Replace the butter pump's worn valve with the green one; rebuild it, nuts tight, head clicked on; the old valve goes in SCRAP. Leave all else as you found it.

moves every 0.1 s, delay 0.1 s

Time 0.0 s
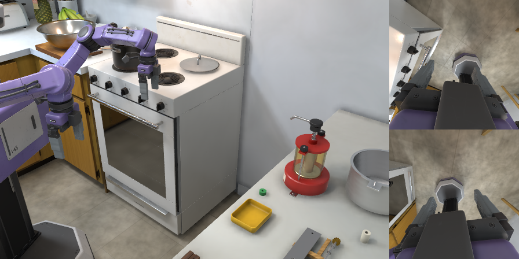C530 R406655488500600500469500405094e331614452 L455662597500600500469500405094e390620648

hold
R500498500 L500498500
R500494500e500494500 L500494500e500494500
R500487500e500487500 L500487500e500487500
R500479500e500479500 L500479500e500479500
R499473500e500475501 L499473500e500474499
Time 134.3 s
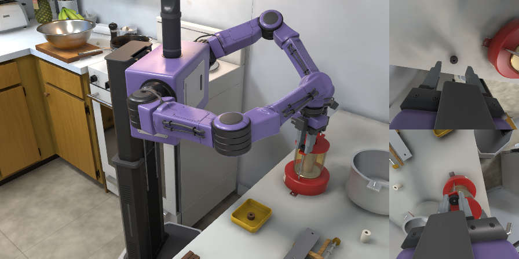C530 R586666501500600500458500591024e522620448 L611695555500600500434500425060e574599618

R501499499500571500500
R502499499500571500500e503515502
R502499499499571500500
R502499498499572500500
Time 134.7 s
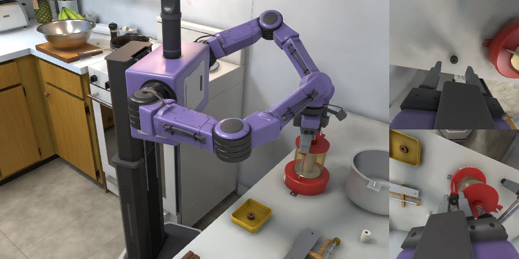C530 R586666501500600500539500592024e523625448 L611695555500600500434500424060e574599618

R502499498499572500500
R501499498499572500500
R501499498499572500500e502516505
R501499498499572500500
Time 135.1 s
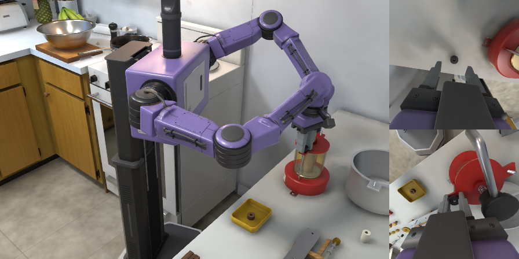C530 R586666502500600500595500532024e523630449 L612695555500600500434500424060e574599618

R501499497500572500500
R501499497500571500500
R500499497500571500500
R500499497500571500500
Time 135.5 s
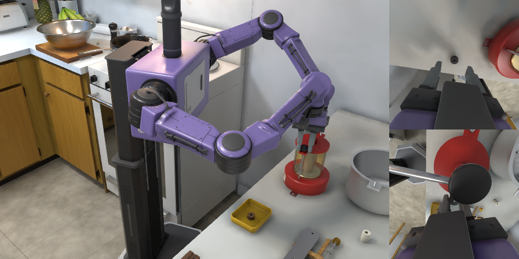C530 R587666502500600500587500451024e524636451 L612695555500600500434500424060e574599618

R500499498500572500500
R500499498500572500500
R500499498500572500500
R499499498500571500500
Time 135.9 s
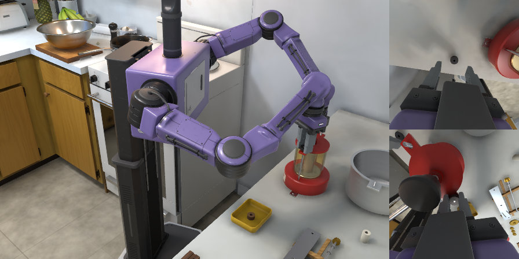C530 R587666501500600500522500402024e524641454 L612695555500600500434500424060e574599618

R499499498500568500500
R499499498500548500500
R499499499500526500500
hold
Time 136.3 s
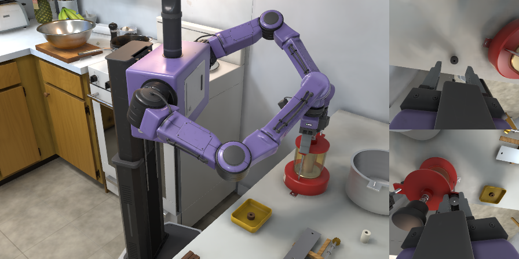C530 R587666501500600500461500408024e524646457 L612695555500600500434500424060e574599618

hold
hold
hold
R499499499500498500510
R499499499500493500508
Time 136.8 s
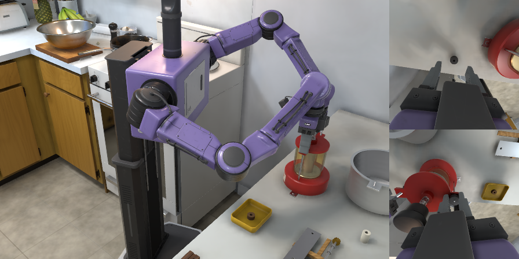C530 R587666501500600500459500409024e524647457 L612695555500600500434500425060e574599618

R499499499500475500500
R500500500500454500500
R500500500500439500500
R500500500500432500500
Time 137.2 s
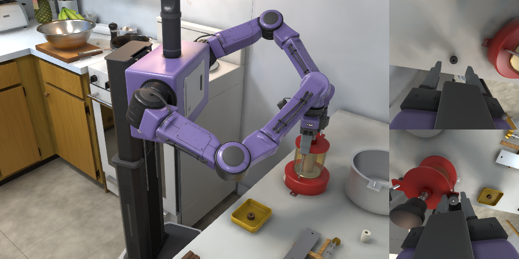C530 R587666501500600500490500400032e524644455 L612695555500600500434500425060e575599618

R500500500500430500500
R500499500500429500500
R500499500500429500500
R500500500500429500500
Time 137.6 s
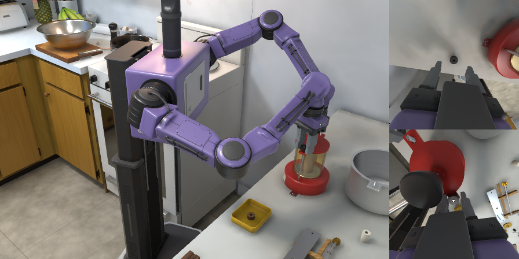C530 R587666501500600499566500425032e524639452 L612695555500600500434500425060e574599618

R500500501500429500500
R500500500500429500500
R499499500500429500500
R499499500500429501500
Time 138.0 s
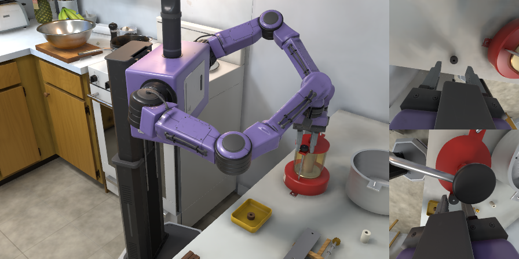C530 R587666501500600499600500499032e523633450 L612695555500600500434500424060e574599618

R500499500500429501500
R500500500501429500500
R500500500501429500500
R500500500501428500500
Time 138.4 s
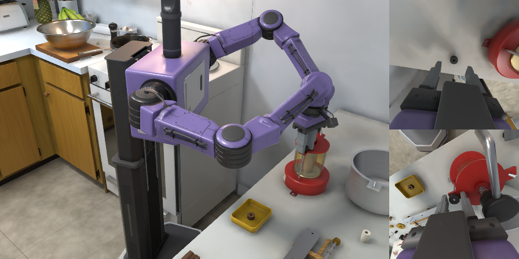C530 R587666501500600500568501574032e523627449 L612695555500600500434500424060e574599618

R500499500500428500500
R500499500500429500500
R500499500500429500500e499488499
R500500500501429500500
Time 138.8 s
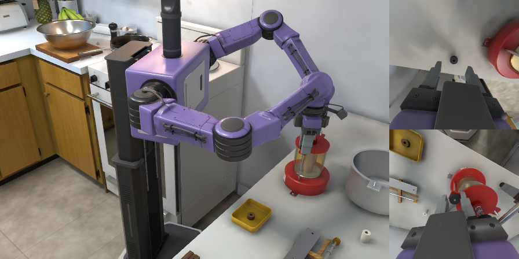C530 R587666501500600499500501600032e523622448 L612695555500600500434500424060e574599618

R500500500501429500500
R500500500501429500500
R500499500500429500500
R500499500500429500500
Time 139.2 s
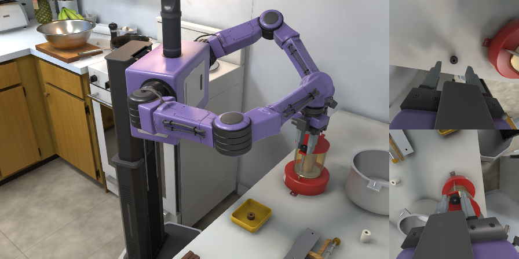C530 R587666501500600500420500560032e522617448 L612695555500600500434500424060e575598618

R499500500500429500500e498489500
R500500500501428500500
R500500500501428500500
R500499500500429500500
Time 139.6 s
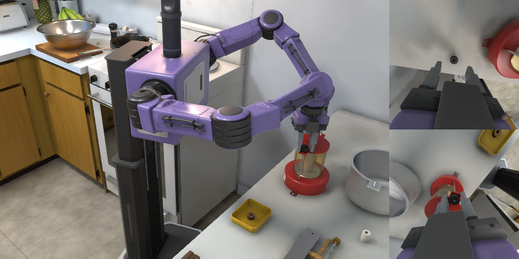C530 R587666501500600500402500480032e521613448 L612695555500600500434500425060e574599618

R500500500500429500500e499492501
R500500500500433500500
R500500500500452500500
R500499500500474500500
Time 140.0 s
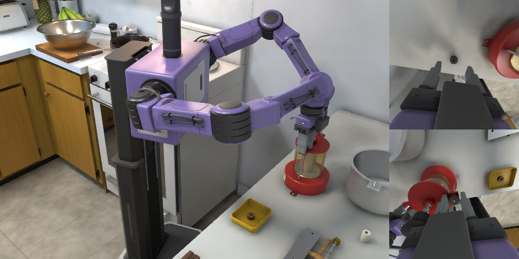C530 R587666501500600500447500415032e521610449 L612695555500600500434500424060e575598618

hold
hold
hold
hold
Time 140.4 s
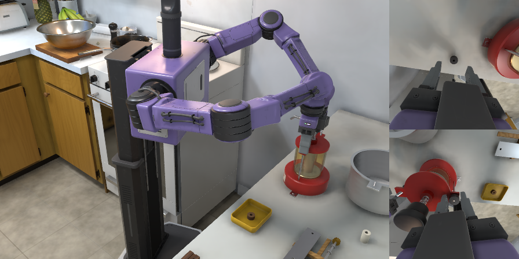C530 R587666501500600500459500409032e521610449 L612695555500600500434500424060e575598618

R500500500500501500468
R499500500500506500500
R499500499500524500500
R499500499500545500500
R499500499500561500500
